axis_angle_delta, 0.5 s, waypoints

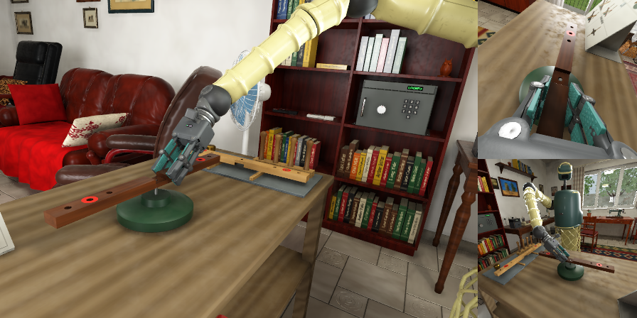R 824 303 875, -2 75 -66, 100 3 1, 34. Base. Camera 349 792 1124, 49 -82 -30, -85 -53 7

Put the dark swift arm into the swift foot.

position: 0.0 0.0 -1.2; rotation: 0.98 -0.18 -0.04 0.1; gripper: 0.0
base: 0.0 0.0 0.0
